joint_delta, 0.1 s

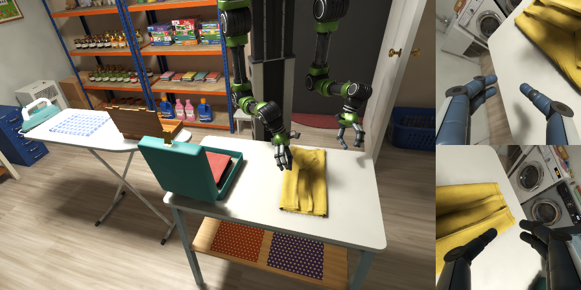R joints -9 -2 112 19 -90 42, 568 -128 124, 76 -3 -65, 49 -62 61, 37, tips 0 -28 146, 12 26 146, -12 26 147. L joints 6 -12 121 27 -99 13, 498 182 123, 76 -17 -63, -63 -46 -63, 37, tips 0 28 145, 12 -27 147, -12 -27 147. Torso joints 665. Base. Camera 1346 -419 846, -81 2 -58, 11 99 -12

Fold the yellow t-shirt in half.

R511461530489507374501t500500500i500500500m500500500 L518492498484512376499t500500501i500500500m500500500 B500500500
